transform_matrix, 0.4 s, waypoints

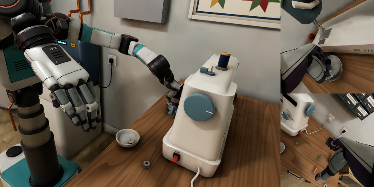R 583 -194 255, 0 0 -100, 100 0 0, 93, tips 15 -10 122, 21 103 119, 4 105 123, -13 105 119, -28 101 98. L 648 323 33, 0 0 -100, -71 -71 0, 1, tips 17 -32 105, 19 -62 104, 7 -33 70, -8 -29 64, -17 -30 57. Camera 849 -408 470, -42 78 -46, 86 51 6
right matrix: -0.001 1.000 -0.001 0.583 1.000 0.001 0.000 -0.194 0.000 -0.001 -1.000 0.255; gripper: 0.093; thumb: 0.015 -0.010 0.122; index: 0.021 0.103 0.119; middle: 0.004 0.105 0.123; ring: -0.013 0.105 0.119; little: -0.028 0.101 0.098
left matrix: 0.706 -0.709 0.000 0.648 -0.709 -0.706 0.004 0.323 -0.003 -0.003 -1.000 0.033; gripper: 0.001; thumb: 0.017 -0.032 0.105; index: 0.019 -0.062 0.104; middle: 0.007 -0.033 0.070; ring: -0.008 -0.029 0.064; little: -0.017 -0.030 0.057

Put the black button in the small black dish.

right matrix: -0.002 1.000 -0.001 0.583 1.000 0.002 0.000 -0.194 0.000 -0.001 -1.000 0.255
left matrix: 0.704 -0.710 0.000 0.650 -0.710 -0.704 0.006 0.323 -0.004 -0.004 -1.000 0.023; gripper: 0.000; thumb: 0.017 -0.033 0.104; index: 0.019 -0.060 0.103; ring: -0.008 -0.029 0.063; little: -0.017 -0.032 0.057
